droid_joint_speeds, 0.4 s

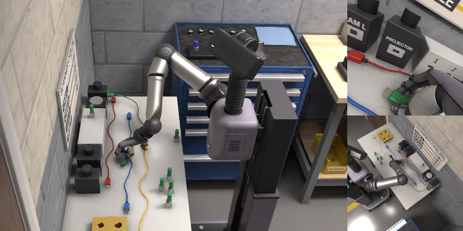R joints 124 32 38 131 41 54 -34, 455 -42 14, 12 32 -94, 94 -34 0, 16, tips 13 25 104, 20 53 105, 5 54 105, -8 34 55. Torso joints 725. Base. Camera 393 1214 1311, -8 -76 -64, -100 6 5

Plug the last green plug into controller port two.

[0.07, 0.02, 0.00, 0.02, 0.07, -0.02, -0.04, 1.00, 0.000, 0.007, -0.002, 0.001, -0.007, -0.003, 0.001, -0.005, -0.003, 0.000, 0.000, -0.003, 0.000, 0.000, 0.000, 0.000]
